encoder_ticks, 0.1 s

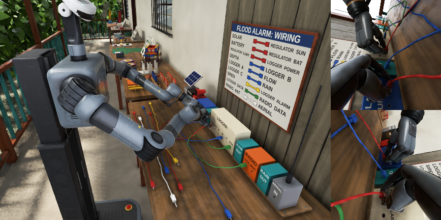R joints 48 23 -68 81 10 -29 5, 646 107 880, 65 1 -76, 21 96 19, 0, tips 12 34 123, 24 56 124, 6 45 64, -14 43 57. L joints 26 68 -55 103 23 -10 -3, 629 238 881, 65 11 -75, -36 91 -19, 1, tips 14 -34 123, 24 -58 124, 6 -45 64, -14 -43 56. Torso joints 676. Base. Camera 289 -891 1499, 10 89 -45, 99 -12 -1
2591,2307,1271,2974,2164,1713,2105,0,12,34,123,24,56,124,6,45,64,-14,43,57,2343,2818,1427,3218,2315,1932,2015,1,14,-34,123,24,-58,124,6,-45,64,-14,-43,56,676,0,0,2048

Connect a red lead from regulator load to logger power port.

2601,2297,1271,2944,2172,1727,2100,0,20,61,112,22,32,112,6,45,63,-14,43,57,2368,2810,1407,3192,2330,1941,2007,1,21,-61,112,23,-33,112,6,-45,63,-14,-43,56,676,0,0,2048
